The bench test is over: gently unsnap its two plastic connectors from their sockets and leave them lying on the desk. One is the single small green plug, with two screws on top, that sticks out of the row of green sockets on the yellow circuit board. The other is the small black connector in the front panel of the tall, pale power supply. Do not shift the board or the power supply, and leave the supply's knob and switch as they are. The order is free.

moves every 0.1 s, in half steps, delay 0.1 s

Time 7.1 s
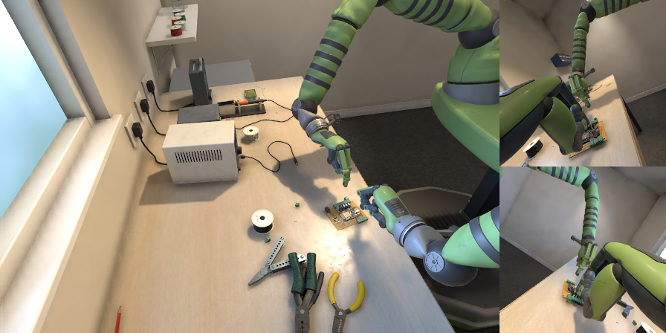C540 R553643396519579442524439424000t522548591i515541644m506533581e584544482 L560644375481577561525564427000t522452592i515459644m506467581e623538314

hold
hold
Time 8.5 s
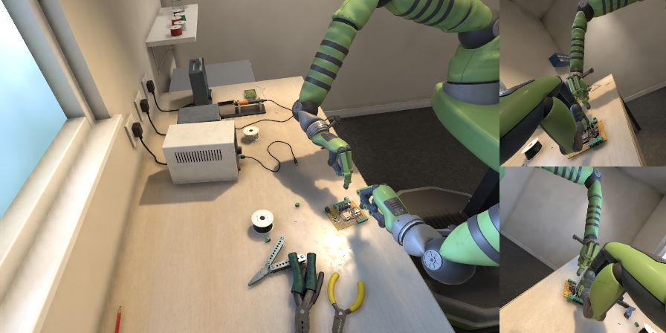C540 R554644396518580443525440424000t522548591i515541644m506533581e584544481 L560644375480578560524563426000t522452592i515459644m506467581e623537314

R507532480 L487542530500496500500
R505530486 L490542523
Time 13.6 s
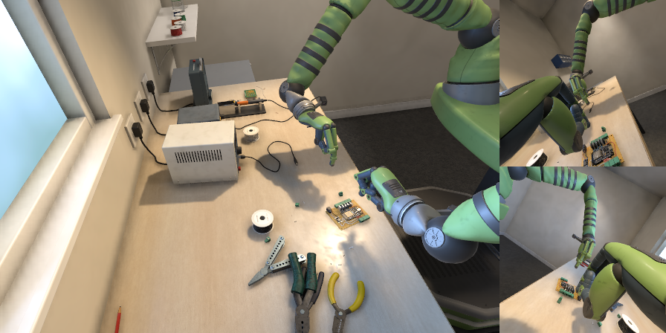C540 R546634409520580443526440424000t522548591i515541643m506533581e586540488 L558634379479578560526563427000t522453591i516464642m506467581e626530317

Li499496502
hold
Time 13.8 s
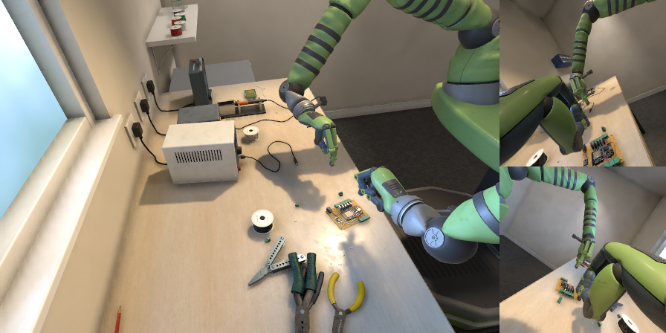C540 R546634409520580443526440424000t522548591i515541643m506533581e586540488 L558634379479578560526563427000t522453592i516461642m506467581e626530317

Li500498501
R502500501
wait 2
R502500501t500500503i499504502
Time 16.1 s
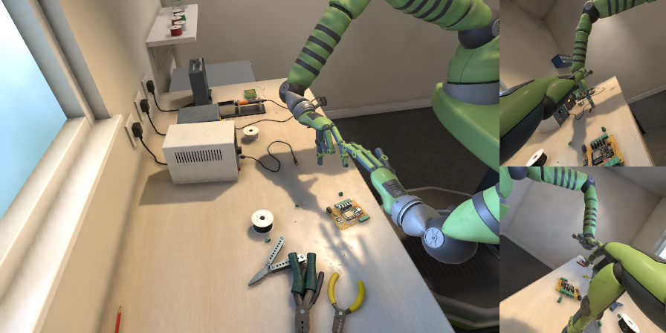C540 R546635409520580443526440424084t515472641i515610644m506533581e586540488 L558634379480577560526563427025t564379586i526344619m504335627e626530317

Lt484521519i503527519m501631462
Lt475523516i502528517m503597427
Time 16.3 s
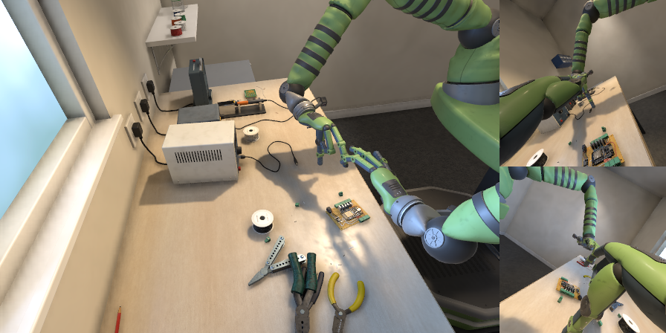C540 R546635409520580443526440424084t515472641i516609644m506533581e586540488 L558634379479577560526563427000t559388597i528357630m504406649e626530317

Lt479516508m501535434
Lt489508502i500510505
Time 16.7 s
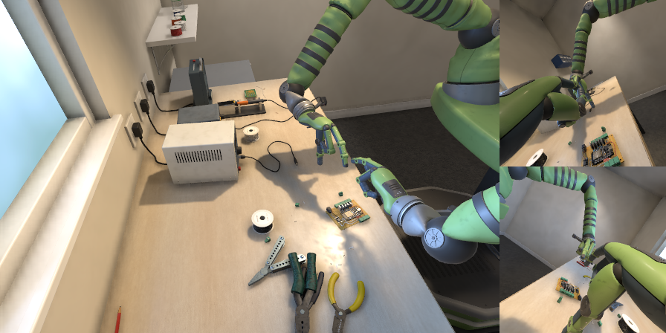C540 R546635409520580443526440424084t515472641i515610644m506533581e586540488 L558634379479578560526563427000t537407608i530381644m505472574e626530317

R498498506502502504500t500510502i500495500 L496496505500498500500t498501500
R490496513506504509500t500513504i500489500 L487492510500492500500m500499497
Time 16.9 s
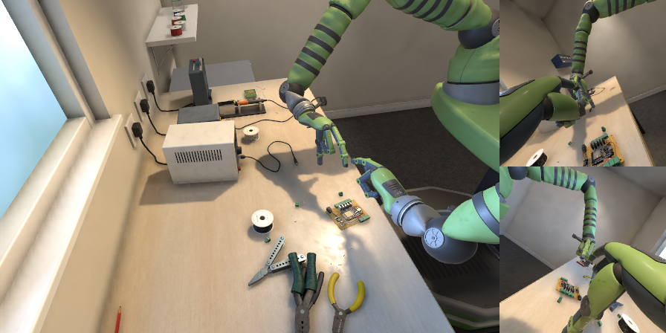C540 R546635409520580443526440424084t515473641i515610644m506533581e586540488 L558634379479578560526563427000t536409610i529381644m506471569e626530317

R479492524511510516500t500514503i500489500 L474486521500484500500
R469488537516514522500t500512500i500489500 L463480529499476502500
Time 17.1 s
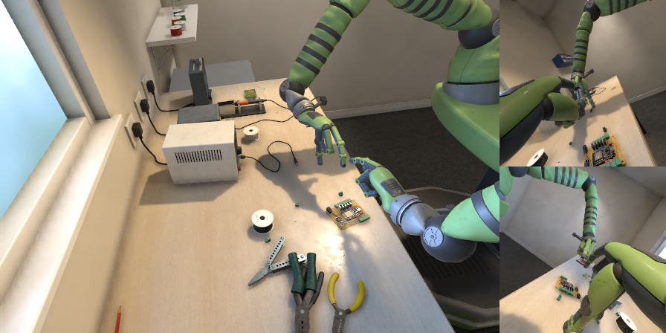C540 R545635410517581444527442423070t515482644i515602644m506533581e586539488 L557634379478577559527563427000t535408608i529381644m506470568e626530317

R460486545519518527500t500507499i500489500 L452474536497468500500
R457486550521520531500t500504499i500489500 L444470543497464500500
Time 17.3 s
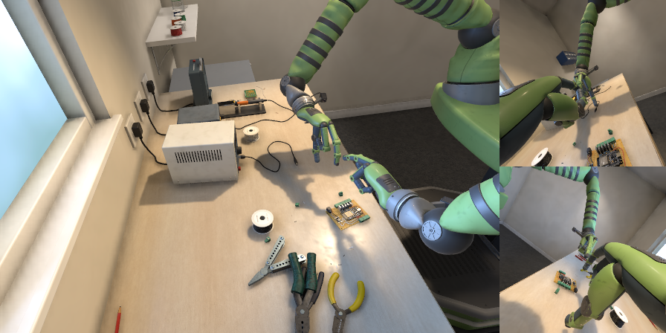C540 R542634413509585448527447419059t515490644i515596644m506533581e588536489 L553632382474578558532563429000t535408608i529381644m506470568e626529317

R456486552523522533500t500506501i500489500 L439468547498460499500
R454486553523522535500i500488500 L438470548500460500500
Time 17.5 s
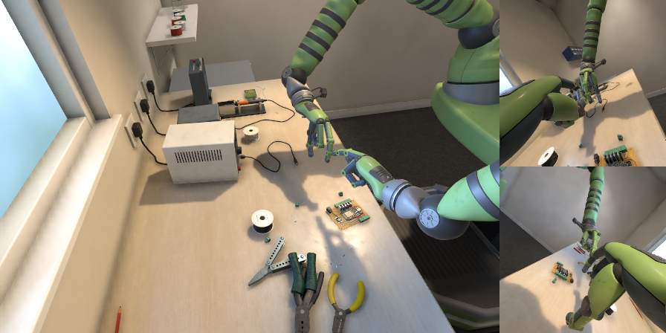C540 R538633418499588453526454415054t515492644i516588644m506533581e590531490 L548630385469578554539562433000t535408608i529381644m506470568e627528318

R454486550523524535500i500488500 L437472550500460500500
R454488550525522537500t500506499i500488500 L436472551500460500500
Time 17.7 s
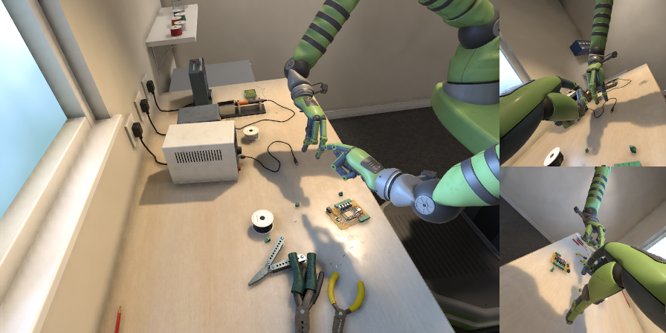C540 R533632422487590459525463411048t515494645i516581644m506533581e593527491 L542628389463578550547562438000t535408608i529381644m506470568e627526320

R452490549525522534500t500505500i500488500 L433474557500460500500
R452490549525522534500t500509501i500488500 L432478559499458502500
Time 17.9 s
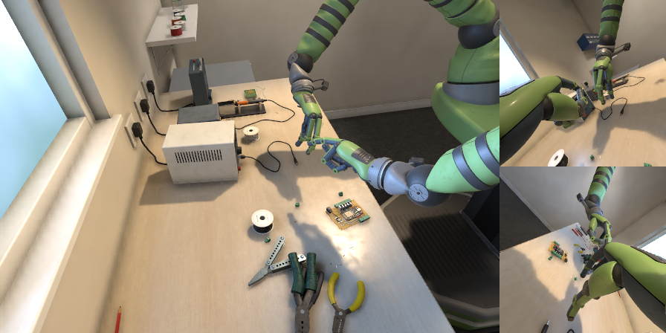C540 R529632426476591466522471407041t515498645i516573644m506533581e596523492 L537625393458578546554562443000t535408608i529381644m506470568e626526322

R448494548525522534500t500511501i500489500 L431484568499460502500
R448496546523522535500t499512501i499494499 L429490574497460500500
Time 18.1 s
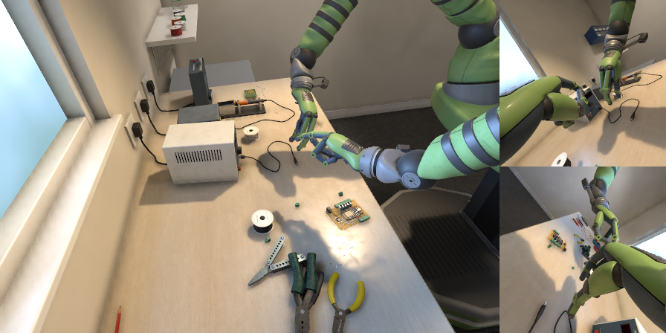C540 R524631431466590474518480404032t516502645i516566644m506534581e598520493 L531624397453578541560562450000t535408608i529381644m506470568e623525325

R443500542523522535500t499512501i499497500 L428498578497460500500
R439504537523522535500t499512501i500499500 L430504582497464500500
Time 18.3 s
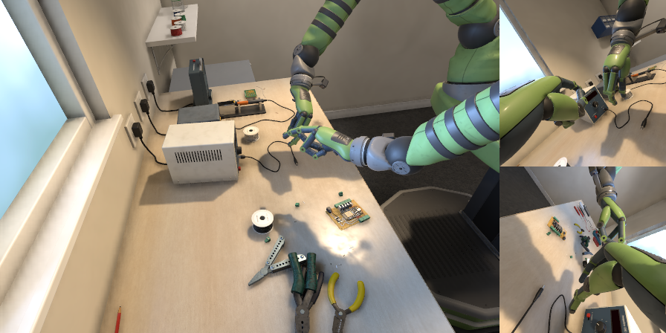C540 R519631435456588483514488402024t516509646i515562644m506534581e600518493 L524623403449579535565562457000t535408608i529381644m506470568e620524331

R436510531523522533500t499501500i500498499m500499500 L435510579499468502500
R433520522521520531500t499502500i501495498m500499497 L441512573499472502500
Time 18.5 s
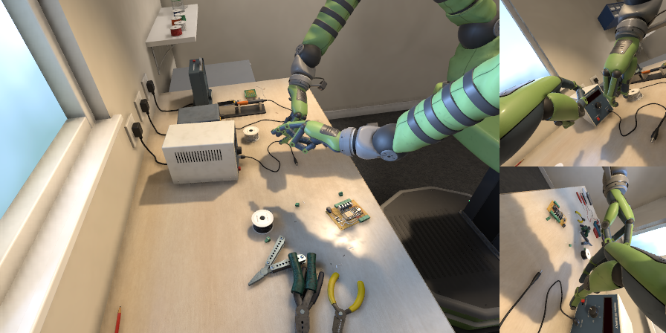C540 R513631439446584492509496400019t516514647i515561644m506535581e600517494 L519624409446579529570561463000t535408608i529381644m506470568e615524340

R433528515519518527500t499504500i500499500m500499500 L447512566499476502500
R435530506517516523500t499505500i500501501 L456510557499480502500
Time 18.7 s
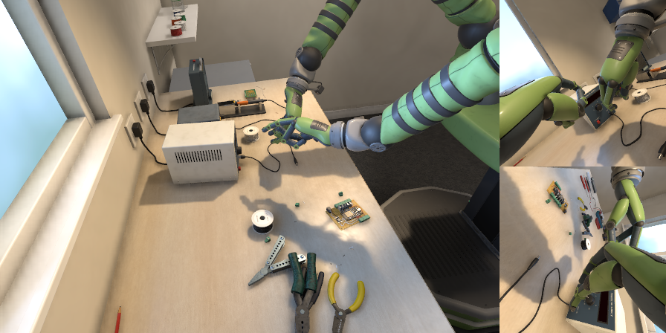C540 R507633441439579500503502400019t516513646i515559643m506535580e599518495 L514625415444579525572561469000t535408608i529381644m506470568e611525348

R443528502514514521500t499505500 L464508548499484502500
R453524499512510517500t499505500 L471506538499486502500
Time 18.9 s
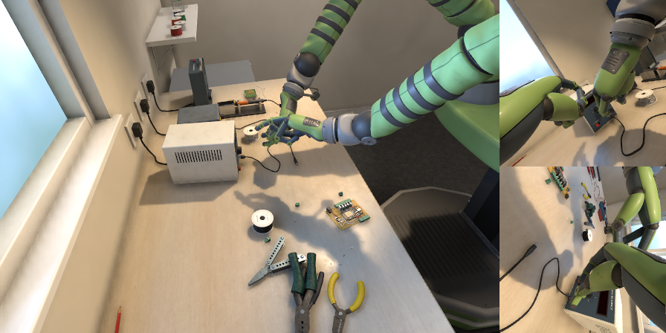C540 R501635442434575507498507400017t516516647i515560644m506535580e597522494 L510626420443579522574561472000t535408608i529381644m506470568e607527355

R466516499507508513500t499501500 L479504527499490502500
Rt499503500i500496499m501499499 L491502516500494500500
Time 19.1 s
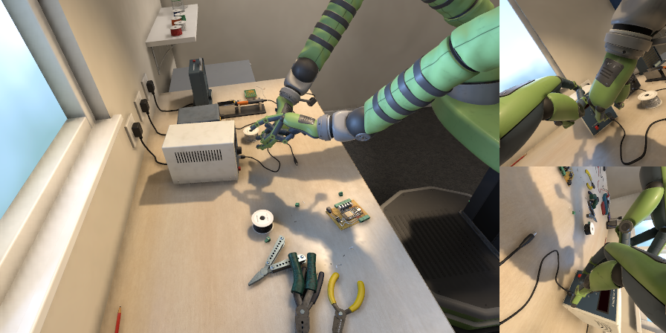C540 R497637442431572511495510401015t516517647i515561644m506535580e595524490 L507627423442579519575561475000t535408608i529381644m506470568e606528360

R491500498502502504500i499500500m500499501
R500496497i500499499m500499500 Lt501501501
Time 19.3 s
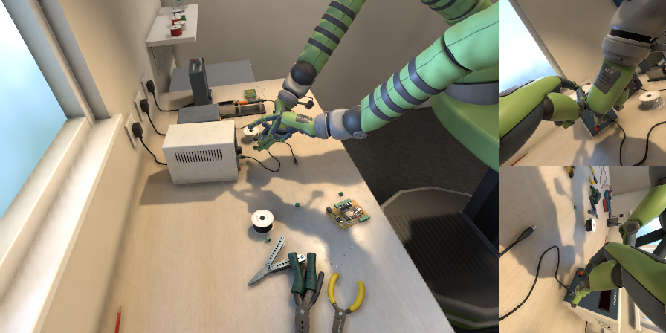C540 R495638443430570512493511401015t516517647i515559643m506535580e594525486 L506627424441579519575561476000t534408608i530381644m506470568e605528362

Rt499504500i500498499m500499498
Rt498501500i500501500m500499501 L503500502
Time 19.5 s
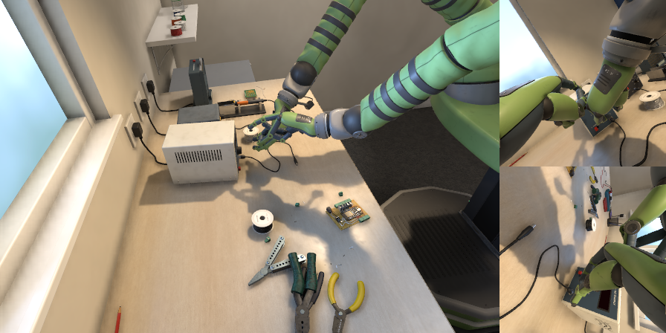C540 R495638443430570513494511401013t516518647i515559643m506535580e594525486 L506627424441579519575561477000t535408608i530381644m506470568e605528362

R500498497t499503500i500498500m500498499 L502500504
R490510497t499503500m501499497 L493506512t501502501
R475522496m501500496 L480512523
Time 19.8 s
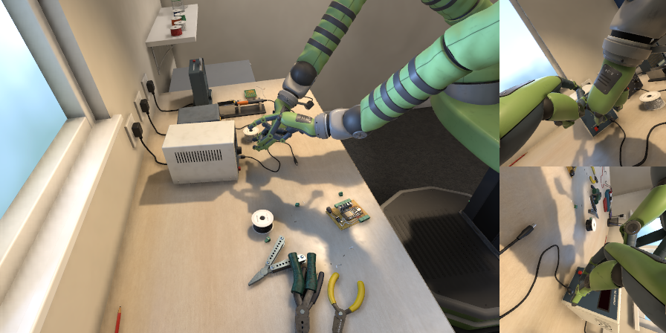C540 R495638443429570512494511401013t516519647i515559643m506535580e594525486 L506627424441579519575561477000t535408608i530381644m506470568e605529362

R462534496t499502500i500503501m500499501 L470518533
R456538494 L466520537t501502502
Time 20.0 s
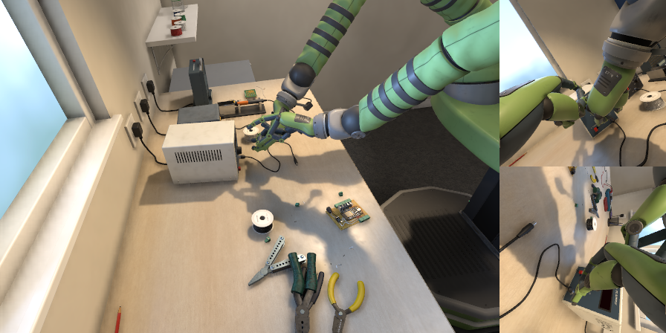C540 R493640443429570512494511401011t516520647i515557643m507535579e593527486 L505628425441579519575562477000t535408607i530381644m506470568e604530363

R455538493t499500499m500499502 L466518537
R459536494m500499502 L469518531t500502503
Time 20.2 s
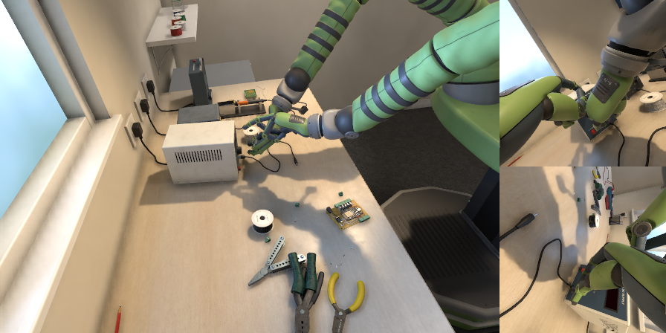C540 R490643443429570512494511401012t516520647i515560644m506535580e590532486 L502629427442579519576561477000t535408607i530381644m506470568e602532366

R470532497 L473514522
R480526497 L478508516t500502503
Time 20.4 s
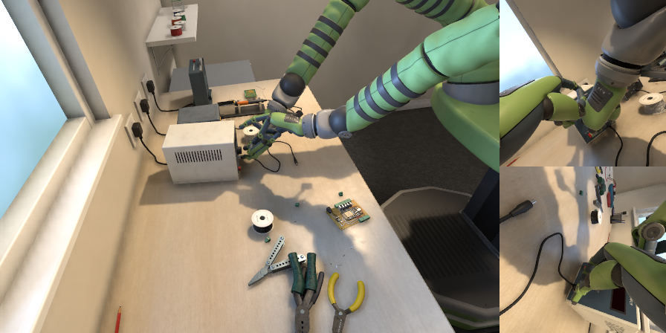C540 R486647442429570512494511401011t517521647i515561644m506535580e588536487 L499631430442579519576561477000t535409607i530381644m506470568e600535368

R491516498
hold
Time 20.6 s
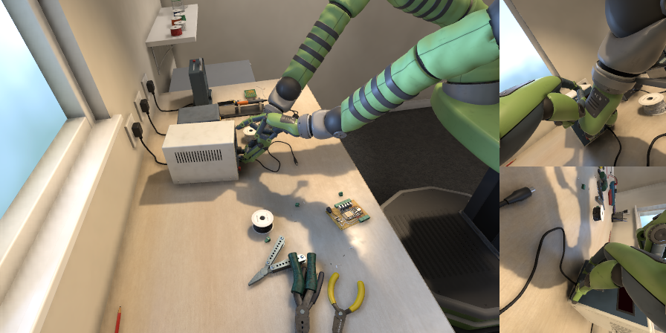C540 R483649442429570512494511401010t517522647i515561644m506535581e586540487 L497632432442579519576561477000t535409609i530381644m506470568e599536370

L498498499t500499499
Li500498499
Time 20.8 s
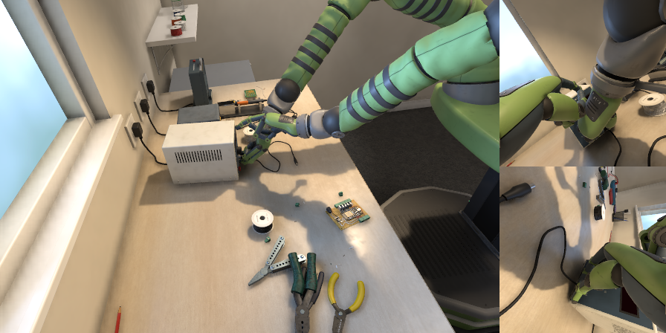C540 R483650442430570513494511401010t517522647i516560644m506535581e585541487 L496632432441579519575561476000t535410610i530383644m506470568e599537370

Rm500499501 Lt500499498
Li500497499
Rt499505498i500496500 Li500497499
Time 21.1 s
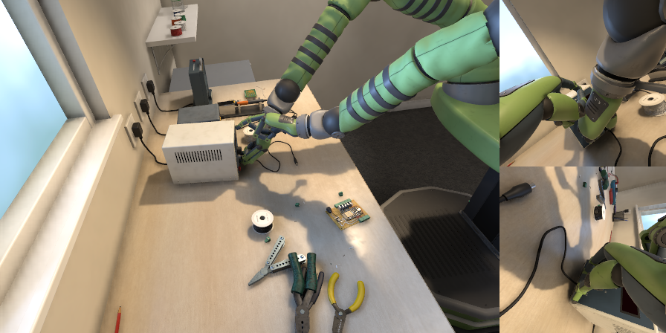C540 R483650442430570513494511401010t517522647i516560644m506535581e585541487 L496632432441579519575562476000t535409609i530383644m506470568e599537370

hold
Rt499500499i500495500 Li500496498
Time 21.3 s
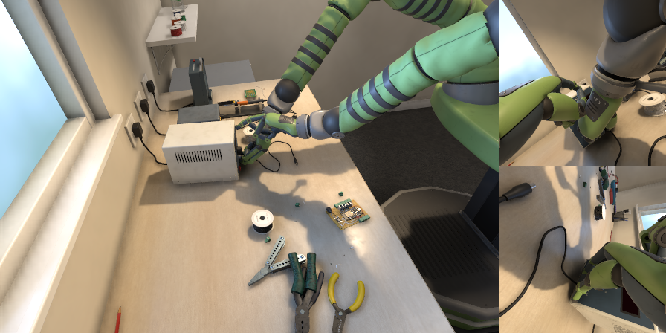C540 R483650442430570513493512401005t517526646i516559644m506534581e585541487 L496632432441579519575562476000t535409608i530383644m506470568e599537370

R501498498i499495500
Rt499512499i501489496m500500499
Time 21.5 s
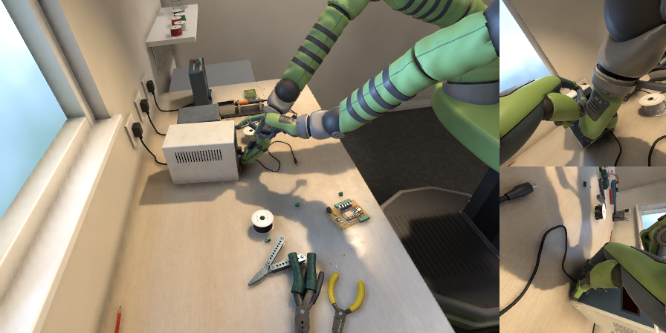C540 R483650442430570513493512401003t517527646i516557644m506534582e585541487 L496632432441579519575562476000t535409608i530383644m506470568e599537370

Rt500528496i502478489m500500497
Rt502541493i504470483m500500496 Li500496499
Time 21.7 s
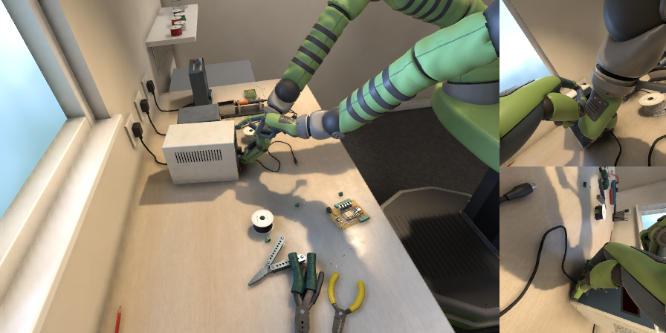C540 R483650442430570513494512401002t517528646i515555644m506534581e585541487 L496632432441579519575562476000t535409608i530382644m506470568e599537370

Rt502538493 L500496500500498500500
Rt502535494m501500496
